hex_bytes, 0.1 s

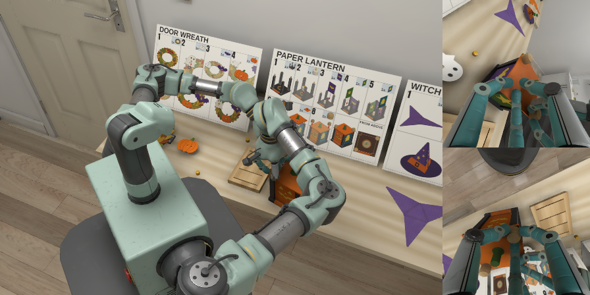R 53 1171 948, 1 100 0, -16 0 99, 19, tips 0 -20 146, 11 7 146, -17 7 146. L 114 1170 1013, 59 52 -61, 37 -85 -37, 13, tips 0 15 147, 13 -7 147, -13 -7 147. Base. Camera 1312, -6 74 67, 100 8 0

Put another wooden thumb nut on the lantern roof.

7ED8047F1800800800D9C8007F18008158098017E8801803800800800800800800D39800800800800800800800800800800800800
